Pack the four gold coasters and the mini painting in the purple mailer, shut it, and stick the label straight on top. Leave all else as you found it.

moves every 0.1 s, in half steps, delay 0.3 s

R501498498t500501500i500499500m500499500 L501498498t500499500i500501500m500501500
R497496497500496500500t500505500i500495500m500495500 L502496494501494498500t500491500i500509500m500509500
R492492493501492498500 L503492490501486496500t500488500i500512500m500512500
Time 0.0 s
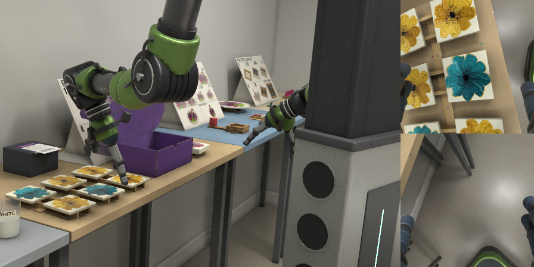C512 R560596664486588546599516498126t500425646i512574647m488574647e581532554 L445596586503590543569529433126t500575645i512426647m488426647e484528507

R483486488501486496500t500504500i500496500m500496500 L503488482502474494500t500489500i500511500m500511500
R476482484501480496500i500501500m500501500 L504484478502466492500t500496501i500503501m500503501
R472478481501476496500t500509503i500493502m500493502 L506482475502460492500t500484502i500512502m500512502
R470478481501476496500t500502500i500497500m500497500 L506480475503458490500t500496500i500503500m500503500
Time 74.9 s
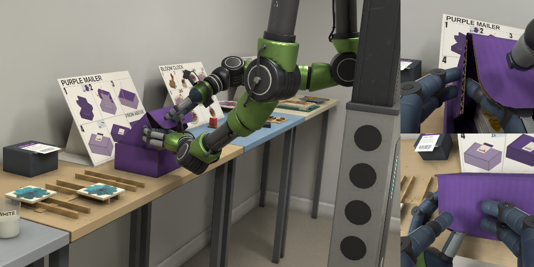C512 R482575658426566509521510597033t500474645i512525647m488523646e611530655 L466587652420490559560495580000t500501641i512486646m488483645e543532561

Lt500500499i500501500m500500501
Lt500502499i500499500m500498500
Rm500503501 Lt500503500i500497500m500497500
Lt500504500i500496500m500496500
Lt500514502i500492500m500491501
Rm500504501 Lt500518503i500492500m500490502
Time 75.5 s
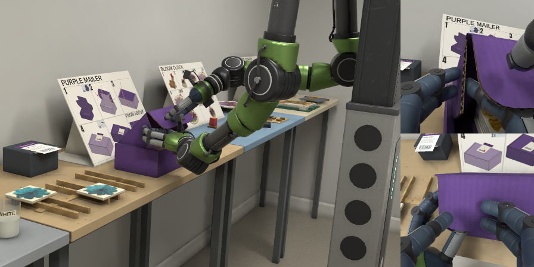C512 R482575658426566509522511597033t500474645i512525647m488523647e612530655 L466587652420490559560495580002t500503642i512484647m488482645e543532561

Lt500517503i500495500m500493502
Lt500511502m500499501
Rm500505501 Lt500506501m500503500
L510500488
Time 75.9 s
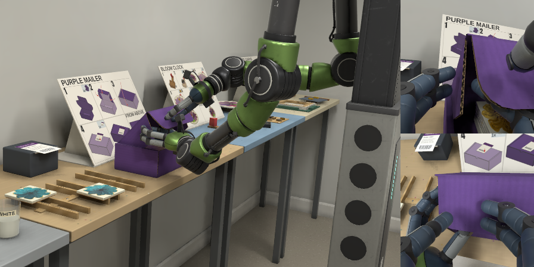C512 R482575657426566509521511597033t500474645i512525647m488523647e612530655 L466587652420490559560495580020t500514643i512478647m488475646e543532561

L521500471
Rm500505501 L528500448496502496500t500501500
Rm500506501 L520498429488506486500
R500502500501500502500 L506496423481510476500
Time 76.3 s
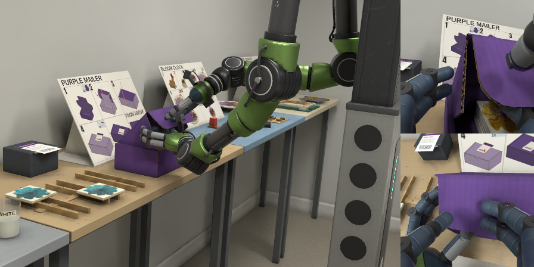C512 R482575657426566509521511597033t500474645i512525647m488523646e612530655 L467587651420490559560495580032t500525645i512476647m488474647e544532561

R499504503501500506500 L488494432477512467500
R498508505503500510500m500506501 L474494453475510463500
R498510505502498513500 L461490475473508460500
R496512506502498513500 L453486497475506459500
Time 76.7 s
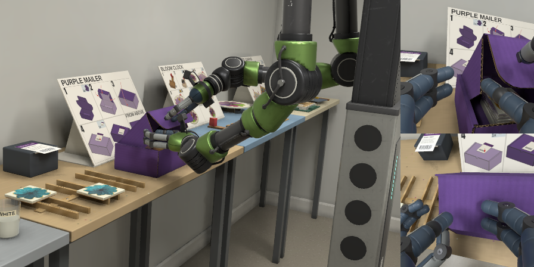C512 R482575657425566509521511597033t500474645i512525647m488524646e612530655 L470587640422502563563495578033t500525645i512476647m488475647e554532552

R496512506502496513500 L448480513476504456500
R496510504503498510500 L446478522478502455500
R497506504502498508500m500506502 L446476525479502454500
R498504501 L446476527480502456500
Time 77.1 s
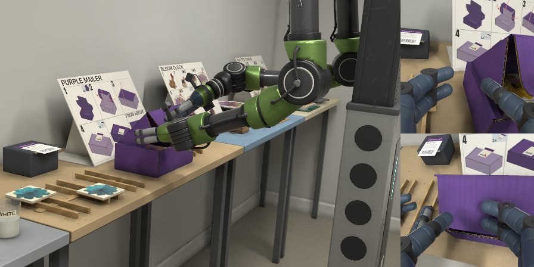C512 R481577658421561509520511597033t500474645i512525647m488524646e612530655 L464586636430529565565491575033t500525645i512476647m488475647e560531551

Rm500506502 L447476529479502454500
R499502503501500502500 L449476532478502455500
R499502503 L453478539478502455500
R499502503501500502500 L462482553478502455500
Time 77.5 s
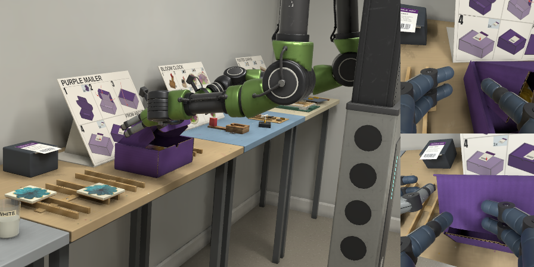C512 R481578658418557509518511598034t500474645i512525647m488525647e613530654 L455582640442554561563483575033t500525645i512476647m488475647e552532556

R499502503 L472484568479502454500
R498502501501500502500 L489490590480502456500
R498502501502498504500 L511496611480500461500
L529508611484500468500
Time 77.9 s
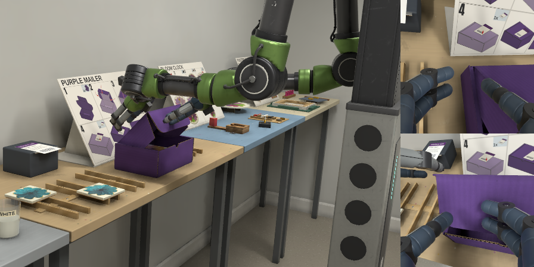C512 R481578658418557509518511598034t500474645i512525647m488525647e613530654 L447580646457572555560477577033t500525645i512476647m488475647e537532563

R499500503 L541518587487500475500
R501504502501500506500 L539522552492500484500
R501510502505498513500 L529514521
R500518500508496521500m500504501 L518506504
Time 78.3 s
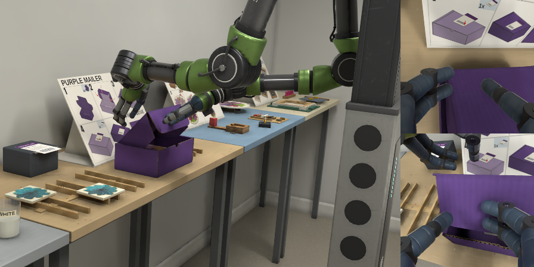C512 R480578658417556509517510598034t500474645i512525647m488525647e612530654 L448580665478587545553472580033t500525645i512476647m488475647e522527575

R500524500511496526500 L510502497
R499532498512494532500 L511504495
R504540498514494536500 L514508493
R508544498514494536500m500502500 L518510491
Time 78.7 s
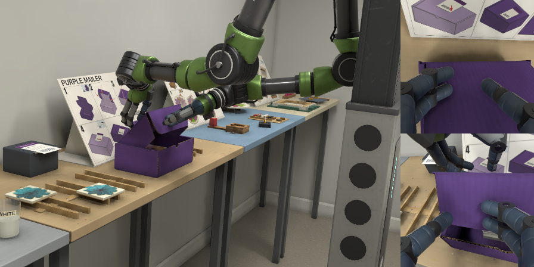C512 R480580659414550509516509598034t500474645i512525647m488526647e613530654 L453583669483589543552471581033t500525645i512476647m488475647e521526579

R512544496514494533500m500501500 L521512489
R513540494512496528500 L521512489
R513534494510496520500m500501500 L521514489m500501500
R511528495506498513500m500500501 L520514490
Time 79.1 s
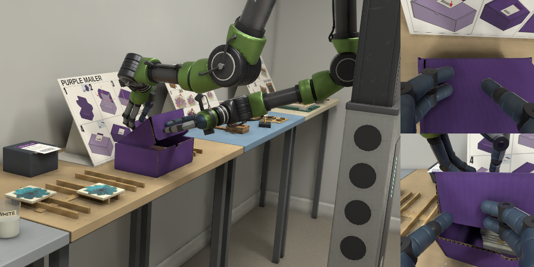C512 R481586658405530509510504599035t500474645i512525646m488527647e611530654 L455584669483589543552471581033t500525645i512476647m488475647e522527578

R509522496 L517516489
R509516496 L517516489
R510506493m500499500 L518518491m500499501
R508500494i500501501 L516516492m500498501
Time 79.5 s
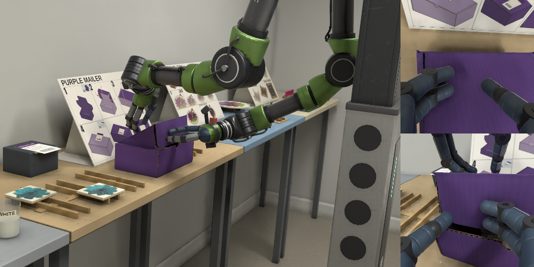C512 R483592658402518508509500600034t500474645i512524646m488526647e608531655 L457585668482589543552471580032t500525645i512476647m488476646e524528576

hold
Ri500502501m500501500 Lm500497501
hold
Ri500503501
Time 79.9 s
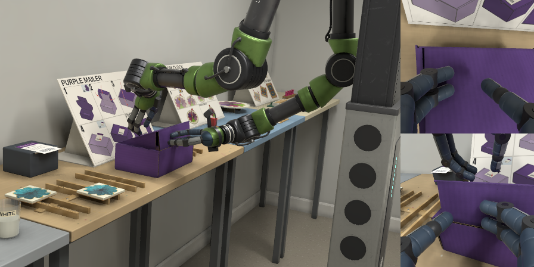C512 R485594657402518509509500600032t500474645i512523646m488524647e608531655 L459587667482589543552471580032t500525645i512476647m488477646e526528575

Lm500496501
R502496499i500504501 L507508496m500495502
R511494495 L509510496
R524488495 L510514493
R542480526498502496500i500504501 L512518492m500495502
R554472567496506493500i500499500 L513518491m500495501
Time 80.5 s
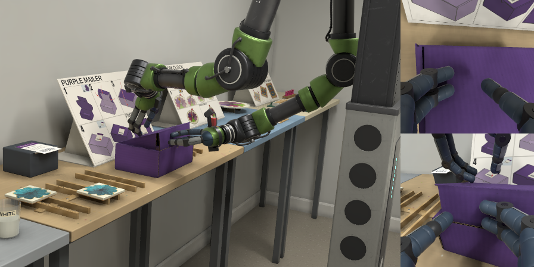C512 R485594656402518508509500600033t500474645i512523646m488525647e608531655 L459588667482589543552471580032t500525645i512476647m488477646e526528575

R559468600495510489500 L515522490m500494501
R556466611494512487500i500498499 L513524491
R534468608489514479500 L512524492
R510474600487514469500 L508522494
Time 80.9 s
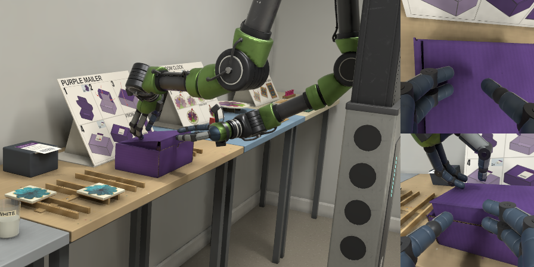C512 R491591661402520509510500600035t500474645i512527647m488525647e614530652 L460590666483589543552471580032t500525645i512476647m488476647e527529574

R485480586486514462500 L507518496
R470484573486512458500 L505514497
R463488564486512458500 Lm500497501
R458488559485510456500 L506506495
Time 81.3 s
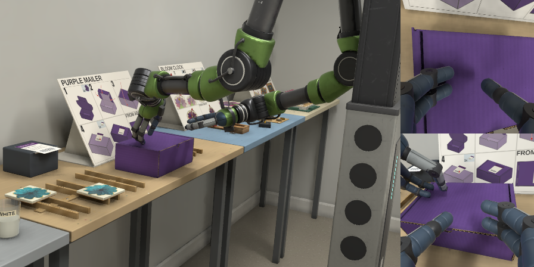C512 R497586681407535515517505598033t500474645i512525646m488525647e614529643 L462594665483589543552471581033t500525645i512476647m488475647e527529574

R456490556485510456500 L509490487
R455490554485510456500 L510472475498502501500
R455490554485512456500 L504460455495508512500
R455488554485512456500 L499460440488516521500m500501500
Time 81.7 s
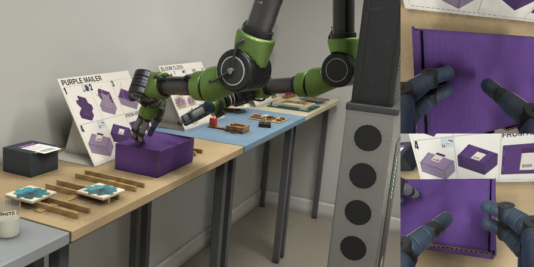C512 R490585692420558516525508597033t500474645i512525646m488525647e607531648 L462594665483589543552471581033t500525645i512476647m488475646e528529574

R455490552485510456500 L494472429483520529500m500503499
R456490551484510459500 L491480428482522531500
R461490547486508462500 L490486431481524534500
R470492538489508470500 L488488432481524534500
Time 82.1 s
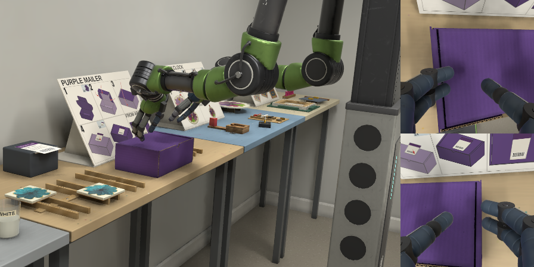C512 R483584702439578514533509594033t500474645i512525646m488525647e594532658 L463588657478589540558479578034t500525645i512476647m488473647e532530569

R480494523495504480500 L487490435480524535500
L486490436481524534500
L486494440481524534500
L479494445481524534500
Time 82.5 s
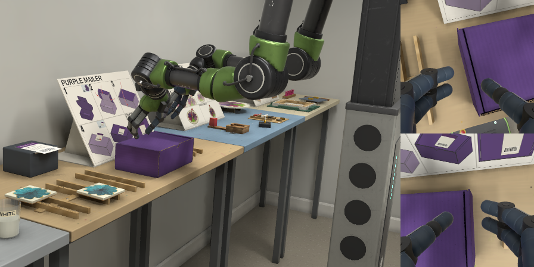C512 R476583709457590510540508591033t500474645i512525646m488525647e579530669 L460586645466588534571500570033t500525645i512476647m488475647e537531565

L475498450479524533500
L469500457479524533500
L464504464480524535500
L460506469481524534500
